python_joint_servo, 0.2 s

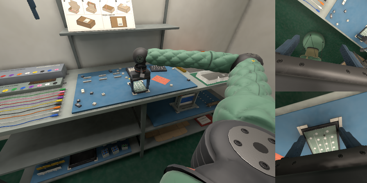R joints 88 81 -86 125 90 -92 -115, 581 -455 33, -1 0 -100, 36 93 0, 90. L joints 125 25 -88 97 -57 102 -104, 641 -27 436, 0 0 -100, 0 -100 0, 110. Torso joints 486. Base. Camera 127 -60 460, 62 -51 -60, -64 -77 0
right.servo_j([1.538, 1.418, -1.509, 2.185, 1.579, -1.598, -2.003])
right.gripper.move(0.090)
left.servo_j([2.178, 0.443, -1.532, 1.697, -0.987, 1.775, -1.813])
left.gripper.move(0.110)
torso.move(0.486)
base.move(0.000, 0.000, 0.000)

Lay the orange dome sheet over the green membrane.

right.servo_j([1.551, 1.415, -1.493, 2.185, 1.597, -1.620, -2.000])
